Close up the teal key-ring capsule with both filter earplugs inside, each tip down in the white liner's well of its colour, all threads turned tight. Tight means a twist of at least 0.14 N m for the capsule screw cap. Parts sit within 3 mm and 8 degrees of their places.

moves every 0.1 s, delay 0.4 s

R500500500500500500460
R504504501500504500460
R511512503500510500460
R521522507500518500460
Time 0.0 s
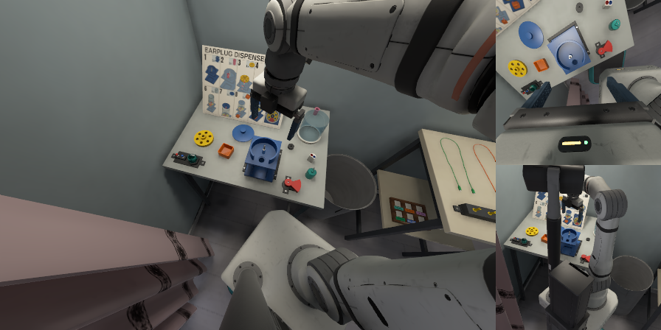C562 R517588328500600500578500437110e549510243

R530530510500525500460
R534535511500530500460
R536537511501532500467
R536538511501532499500
R536537511500531499500
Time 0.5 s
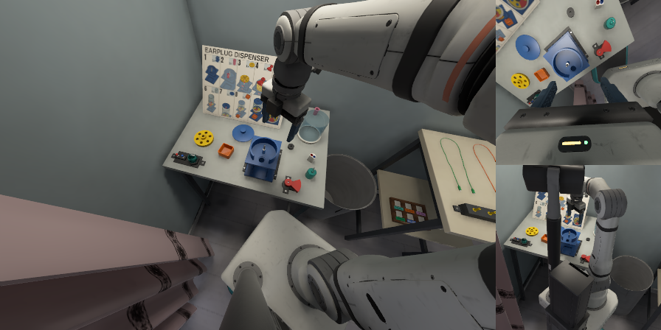C562 R524595330500600500564500423081e549511245

R536537511500531500500
R536537511501532500500
R536538511501532499500
R536538512500532499500
R536538512500532500500
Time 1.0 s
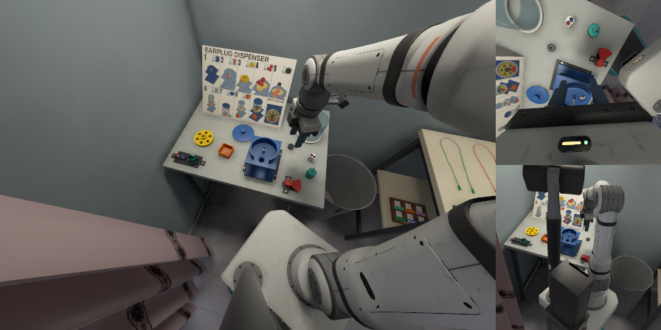C562 R543615336500600499511499401044e549512254

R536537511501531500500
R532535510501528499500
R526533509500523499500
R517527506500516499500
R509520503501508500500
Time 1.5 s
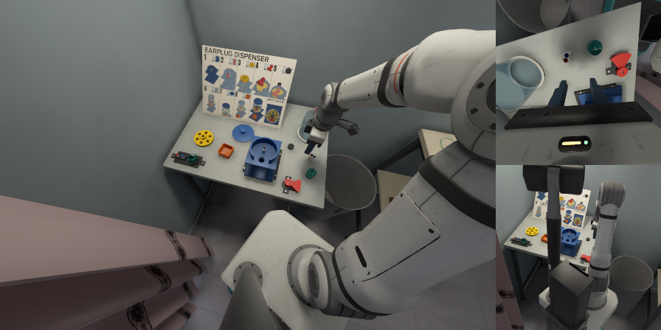C562 R562635342499600500453499412044e554516271

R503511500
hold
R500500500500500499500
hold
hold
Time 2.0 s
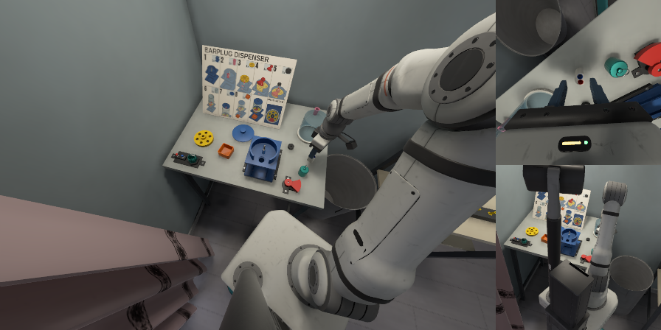C562 R572650346499600500428500430044e560523284

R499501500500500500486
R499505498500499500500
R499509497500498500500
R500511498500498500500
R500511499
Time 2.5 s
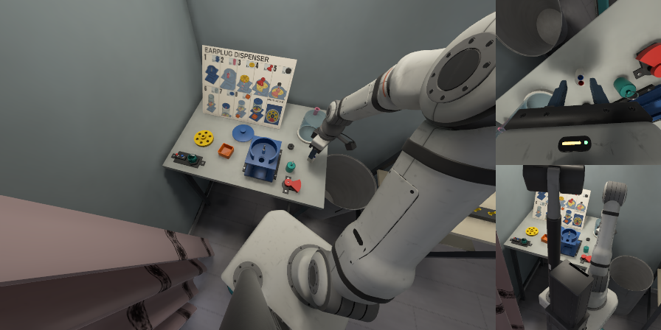C562 R572650346500600500428500430044e560523285

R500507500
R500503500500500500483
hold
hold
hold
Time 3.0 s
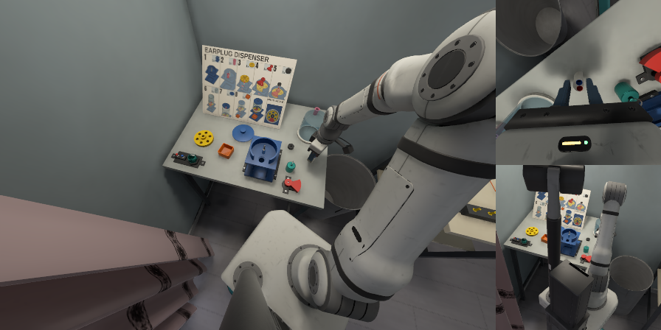C562 R572655345500600500430500429030e561525287

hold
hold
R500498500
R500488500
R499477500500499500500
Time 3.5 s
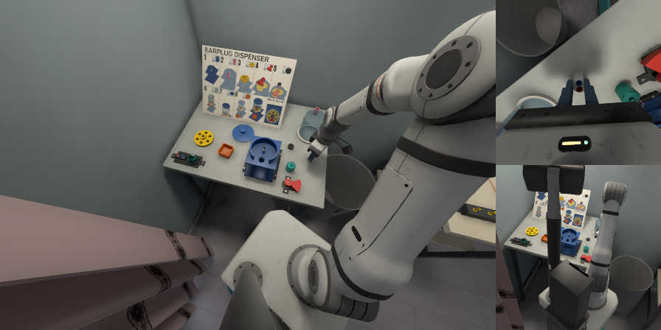C562 R572656345500600500430500429019e561525288

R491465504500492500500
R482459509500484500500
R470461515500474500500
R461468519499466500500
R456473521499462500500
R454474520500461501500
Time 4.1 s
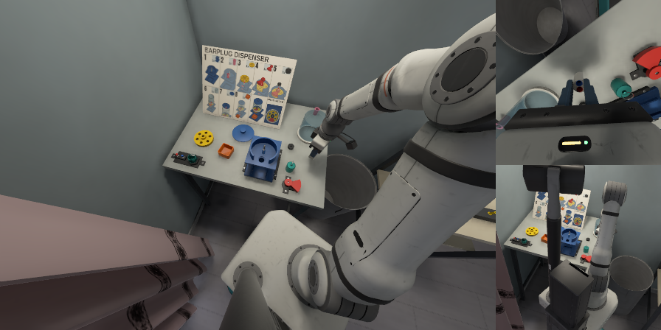C562 R570647346500600500434500425019e559522282

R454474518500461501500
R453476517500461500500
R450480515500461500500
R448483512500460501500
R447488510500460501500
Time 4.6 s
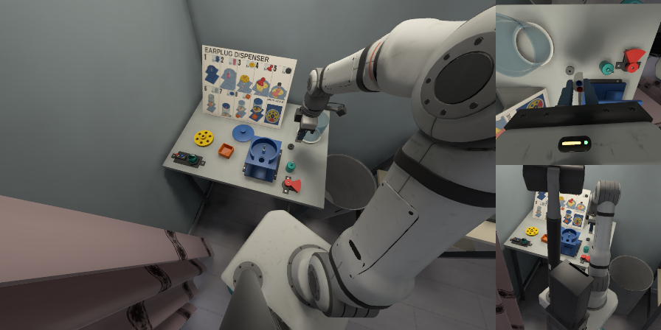C562 R550629355500600500489500401019e551519278

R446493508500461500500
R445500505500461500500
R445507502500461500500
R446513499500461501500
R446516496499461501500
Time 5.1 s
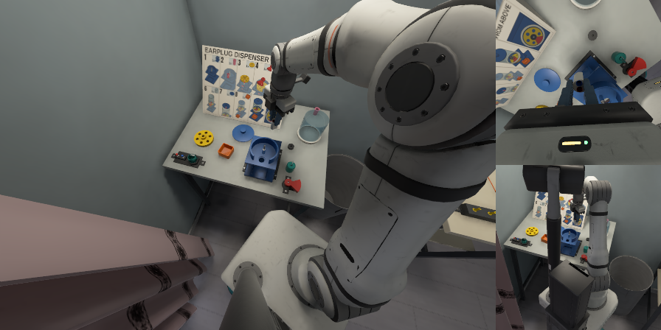C562 R523619362500600500559500419019e541521281

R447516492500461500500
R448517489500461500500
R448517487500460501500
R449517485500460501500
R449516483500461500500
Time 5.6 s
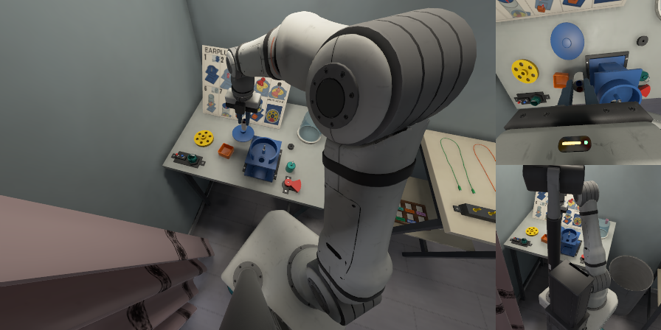C562 R494623363500600500598500479019e528526286

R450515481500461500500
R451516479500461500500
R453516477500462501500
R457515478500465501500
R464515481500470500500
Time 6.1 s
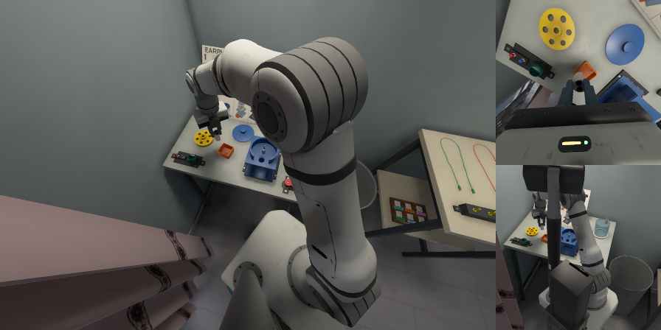C562 R466632356500600500586500551019e514533288

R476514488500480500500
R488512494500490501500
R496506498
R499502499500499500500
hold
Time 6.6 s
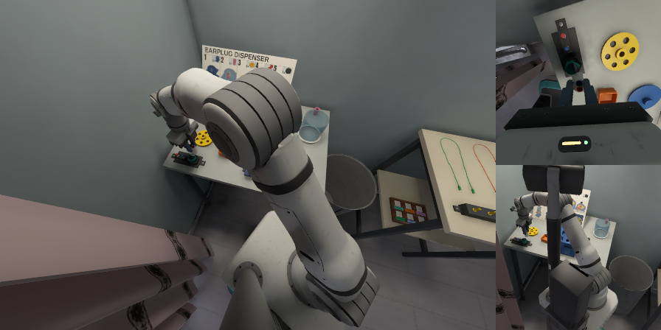C562 R442640345501600500536500593019e500540287

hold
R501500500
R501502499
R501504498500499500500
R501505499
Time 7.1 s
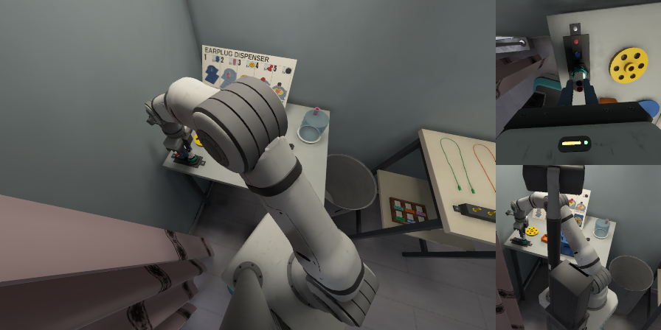C562 R439644343500600500527500596019e498542287

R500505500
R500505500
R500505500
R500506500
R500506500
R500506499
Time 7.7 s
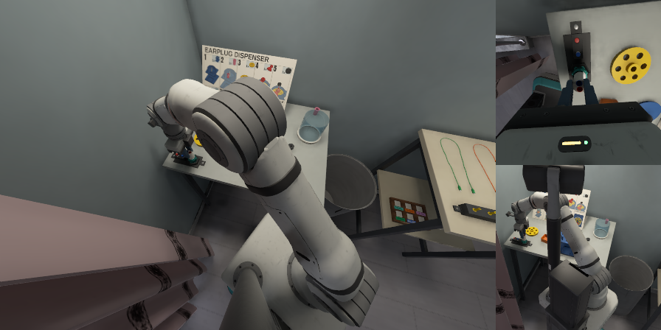C562 R439646343500600500526500597019e498542287

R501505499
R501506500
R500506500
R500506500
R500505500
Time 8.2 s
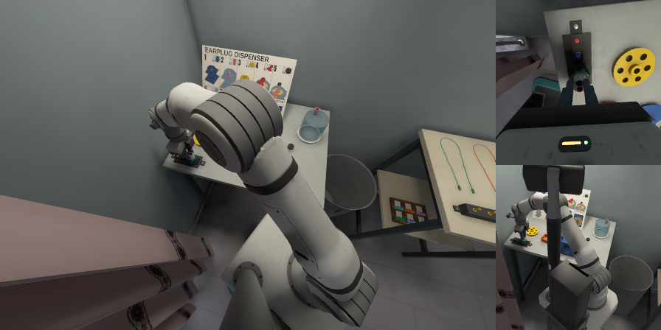C562 R439649342500600500526500597019e497543288

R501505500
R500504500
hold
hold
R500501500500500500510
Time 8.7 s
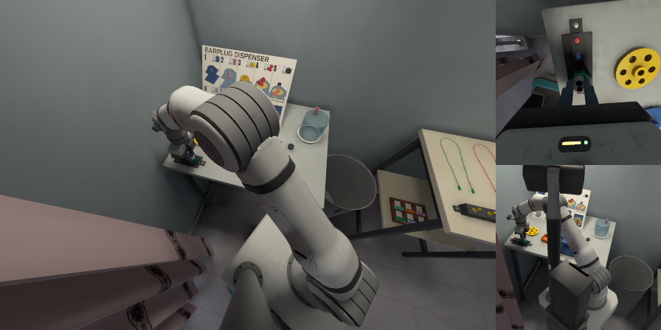C562 R439652342500600500526500597019e496544288

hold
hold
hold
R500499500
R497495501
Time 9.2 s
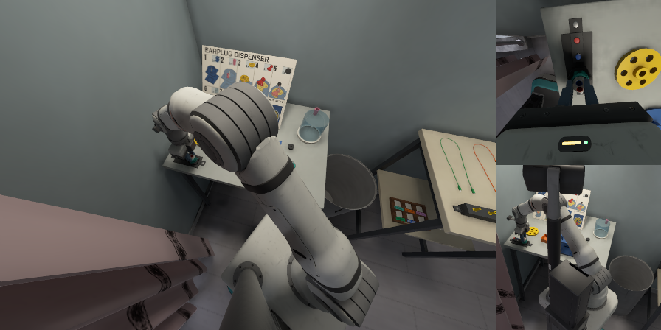C562 R439653343500600500526500597022e496545289

R492490502
R480493506
R469499510
R466504511
R471505509
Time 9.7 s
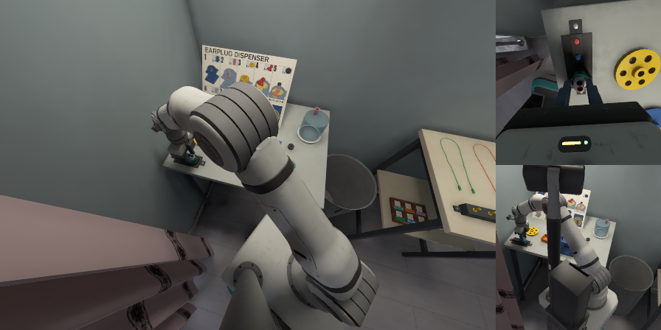C562 R438651343500600500526500597029e496545289

R479505506
R487504504
R494502503
R499500501
hold
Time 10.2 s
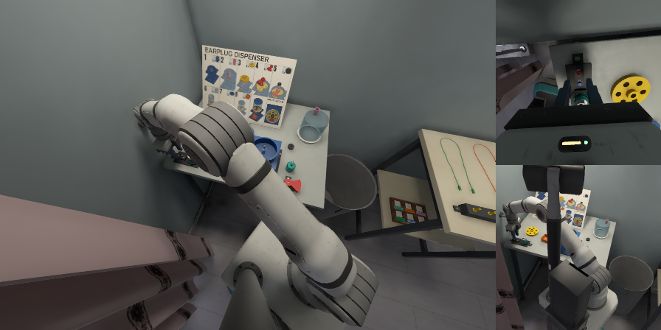C562 R423652347500600500526500597029e488555291

hold
R500504501500500500489
R500509501
R500511501
R500510500
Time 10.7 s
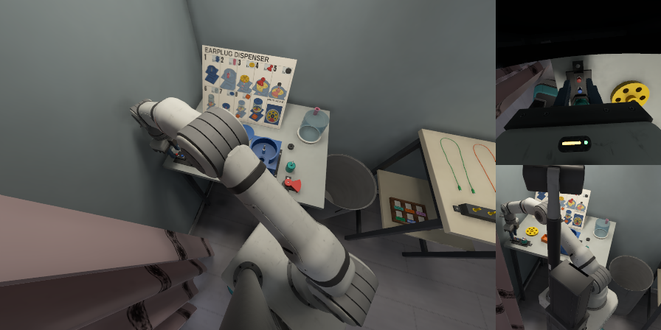C562 R421652348500600500526500597029e486558292

R500506500
R500503500
hold
R501500500500500500488
hold
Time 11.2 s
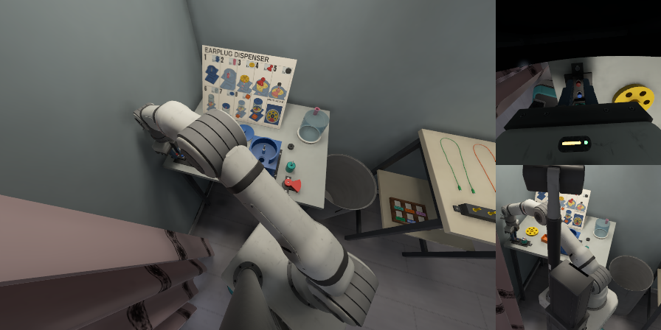C562 R421657348500600500526500597018e485560293

hold
hold
hold
hold
R500494500
R500484500
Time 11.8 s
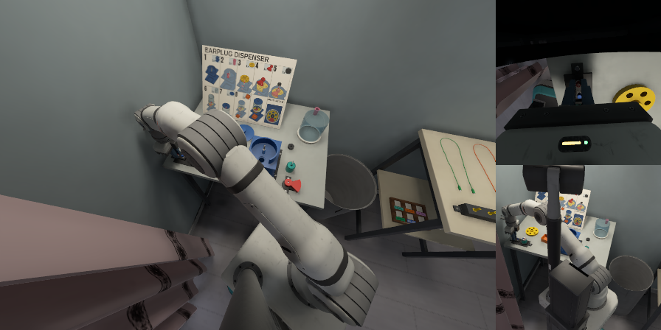C562 R421657348500600500526500597009e485561293

R501473499
R503465499
R513470496
R527482493
R536493490
R539498489
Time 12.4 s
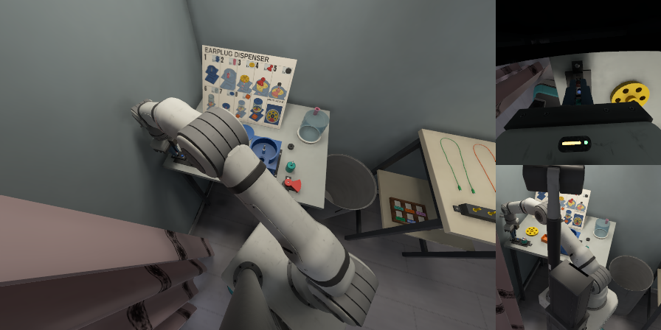C562 R421651348500600500526500597008e486558292

R532502491
R520506494
R509507497
R503504499
hold
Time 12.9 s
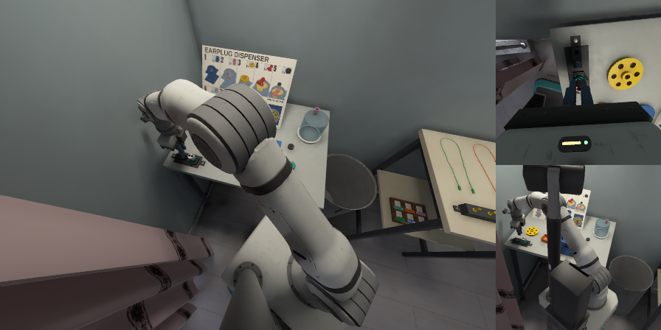C562 R435643344500600500526500597008e496543287

hold
hold
R500501500
R500503500
R500505500
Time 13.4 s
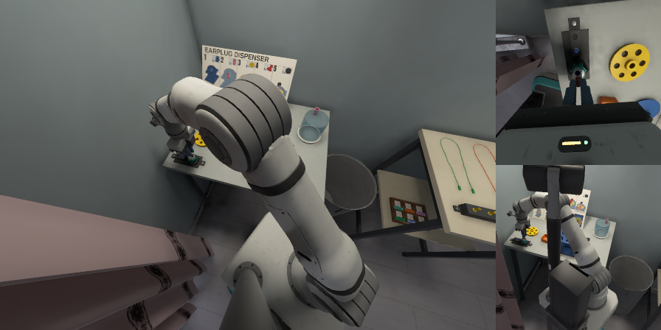C562 R441645343500600500526500597008e499541287

R500505499
R500505499
R500505500
R500506501
R500505500
R500503500
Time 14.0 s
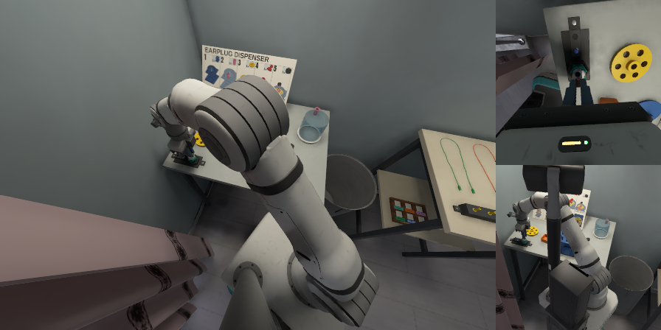C562 R441647343500600500526500597008e499542287

hold
hold
R500500500499500500511
hold
hold
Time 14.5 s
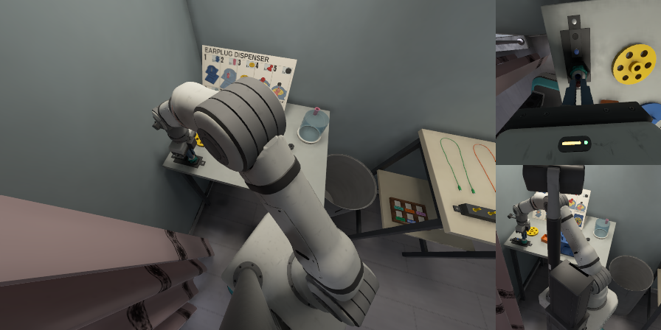C562 R441649343500600500526500597008e498543288

hold
hold
R498496500
R496491501
R487492504
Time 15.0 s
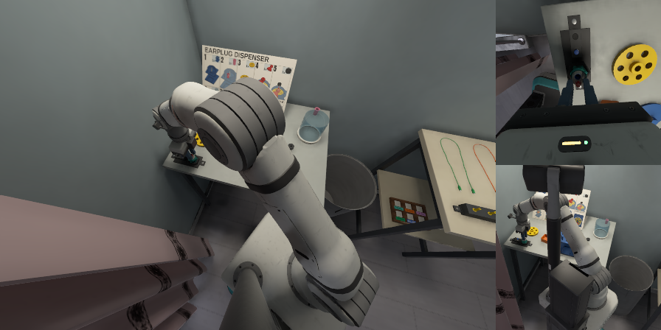C562 R441649343500600499526501597019e498543288

R477499507
R473508508
R476513507
R483512505
R489509503
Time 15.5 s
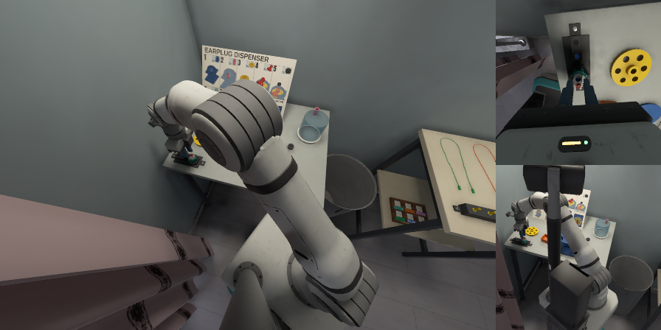C562 R437647344500600499526501597019e497544288

R495505502
hold
R500500500
hold
hold
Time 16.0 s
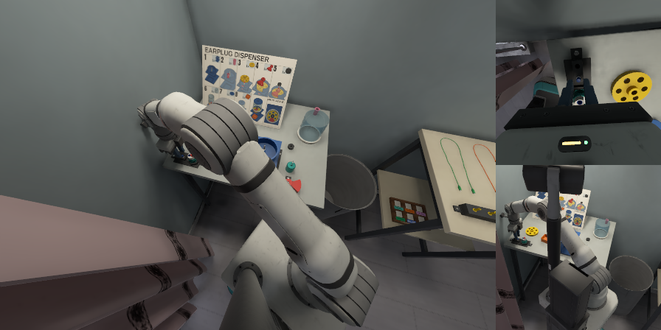C562 R427652347500600499526501597019e490553291

hold
R500504500
R500509500
R500512500
R500510500
R500507500
hold
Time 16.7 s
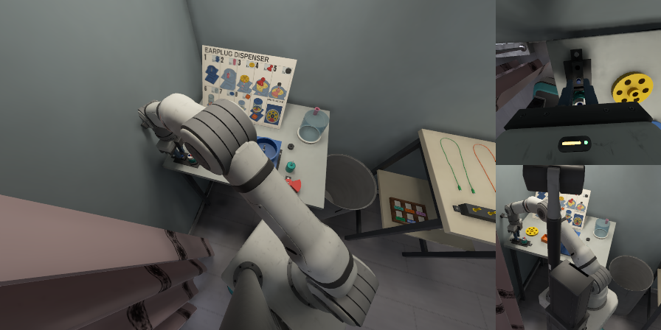C562 R427653347500600499526501597019e489554292

hold
R500500500501500500488
hold
hold
hold
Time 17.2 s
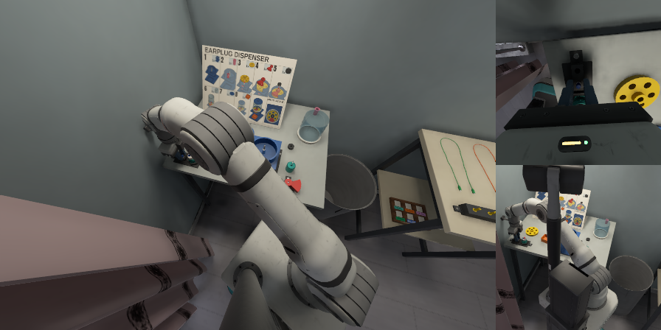C562 R427657347500600499526501597019e488556293

hold
hold
R500498500
R500489500
R501478500
R503468499
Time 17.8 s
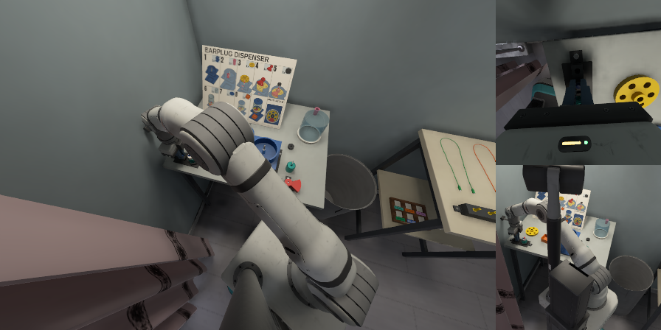C562 R427657347500600500526500597008e488556292

R507465498
R517476495
R526490493
R522502494
R513506496
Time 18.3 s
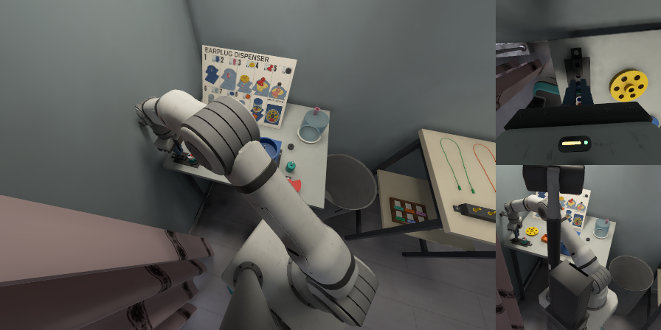C562 R428647347500600500526500597008e490552291

R505506498
hold
hold
hold
R500501499
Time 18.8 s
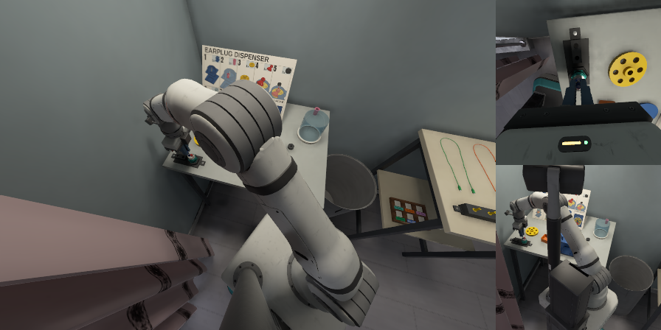C562 R437644344500600500526500597008e497543287

R500502499
R500504500
R500505500
R500506500
R500506500
R500505500
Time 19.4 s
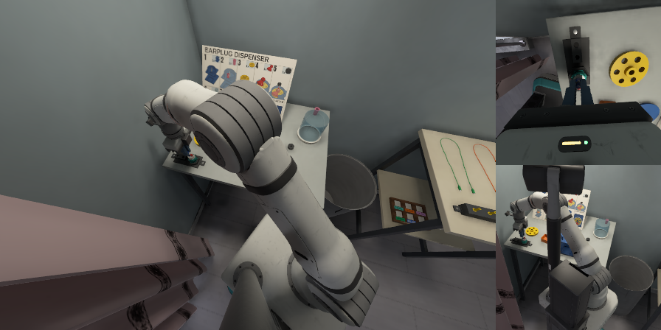C562 R437645344500600500526500597008e497543288

R500505500
hold
hold
R500500500
hold
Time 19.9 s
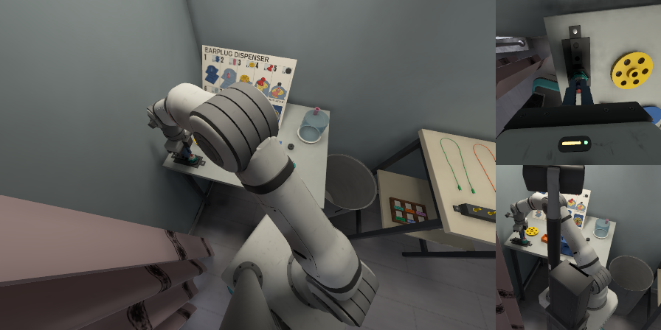C562 R437649344500600500526500597008e496545288

R500500500500500500511
hold
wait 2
R500499500
R501491500
R503481500
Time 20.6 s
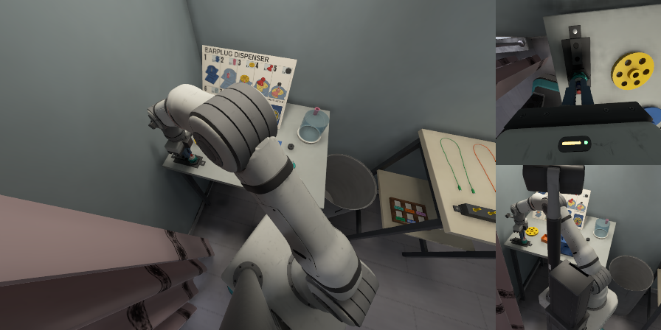C562 R437649344500600500526500597013e496545289

R515474499
R530473497499501500535
R543475496
R549479495500500500500
R551481495
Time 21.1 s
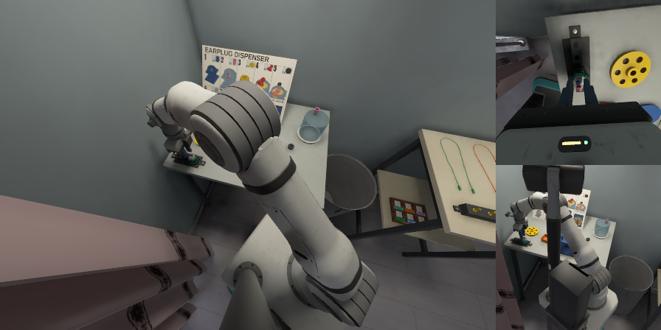C562 R438645344500600500526500597019e497543288

R552481495
R552480495
R552480495
R552481495
R552481495
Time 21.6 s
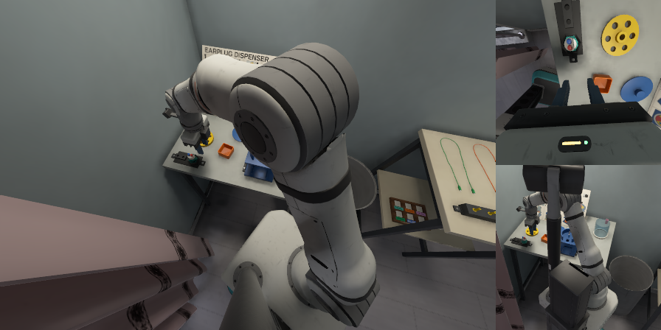C562 R459633342500600500527500596038e513529281

R552482495
R553483495
R554487495
R555491495
R555496495
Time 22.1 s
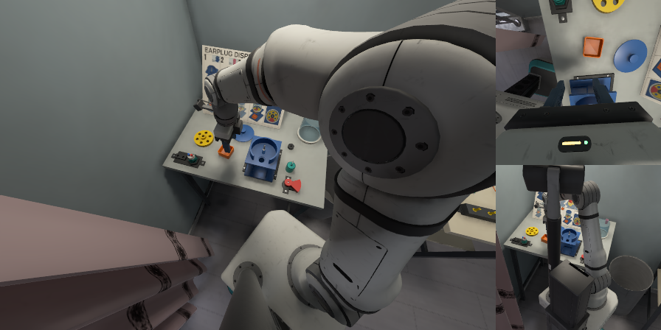C562 R487623339499600500527500596054e530518270

R554502495
R552512495
R548523495
R541534496
R535541497
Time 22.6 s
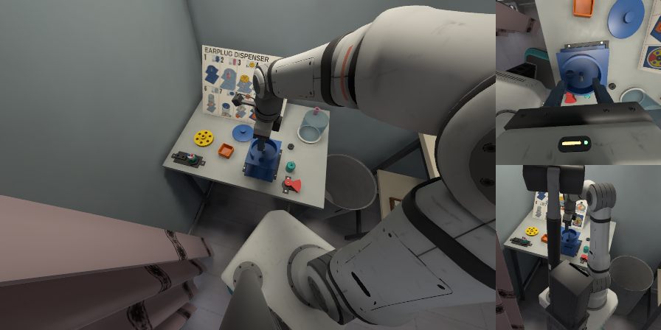C562 R516617336499600500527500596054e543513260

R528542498
R521538498
R513529498
R506519499
R502509500
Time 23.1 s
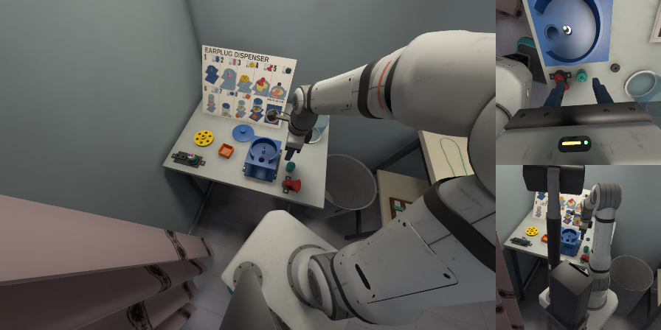C562 R540631333499600500527500596054e548514262

R501503500
hold
hold
R500509500
R500520500
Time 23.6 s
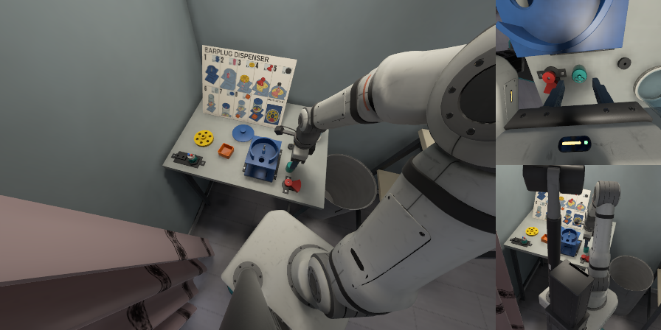C562 R546645333500600500527500596054e549516272

R500529501
R500531501500500500494
R500527500
R500519499
R500510499
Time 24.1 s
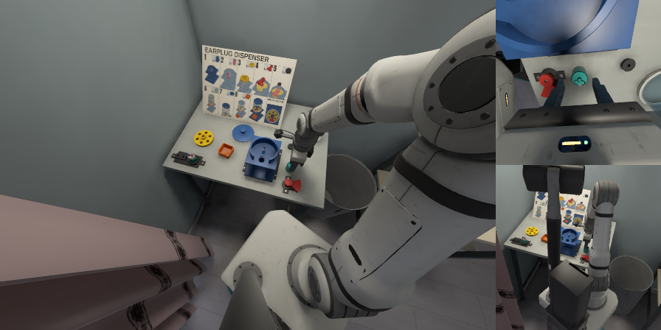C562 R547650333500600500527500596054e549518275

R499503500500500500477
hold
R500500500
hold
R500498500
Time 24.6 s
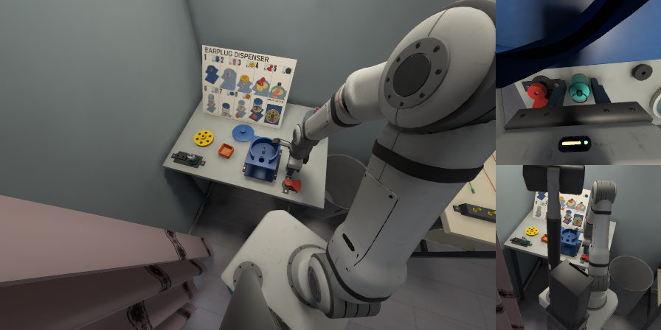C562 R547661333500600500527500596044e549523286

R500489500
R500478500
R497463500500496500500
R494452501500491500500
R488448502500483500500
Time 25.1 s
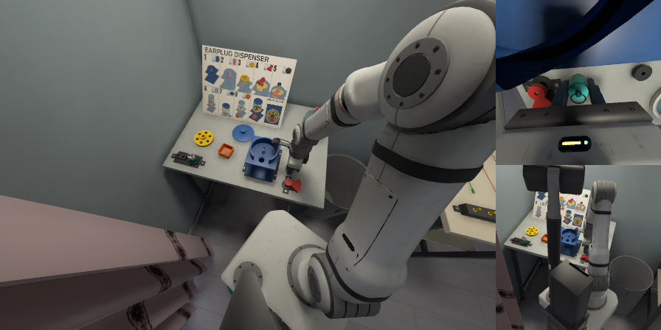C562 R546661333500600500527500596035e549523285

R483449502500476500500
R478450503500473500500
R475452503499472500500
R468459504499471500500
R460468505500470500500
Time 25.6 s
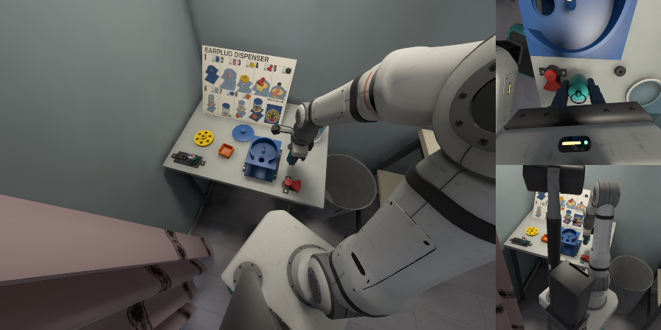C562 R543638334500600500508500600035e549516269

R453480505500471501500
R448491505500471501500
R446501506500471501500
R445507506500471500500
R446512505500472500500
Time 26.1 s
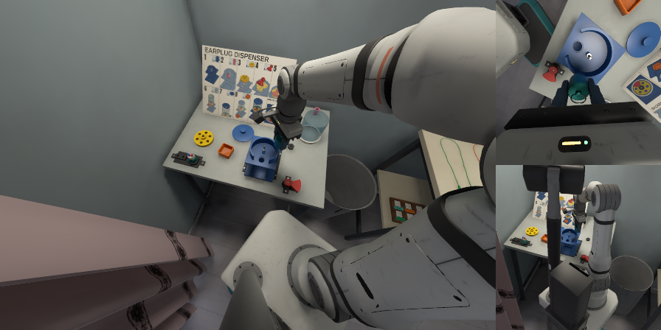C562 R525616335501600500456500590035e546512257

R447516505500472501500
R449519505500472501500
R449520505500472501500
R449521506500472501500
R449522506500471501500
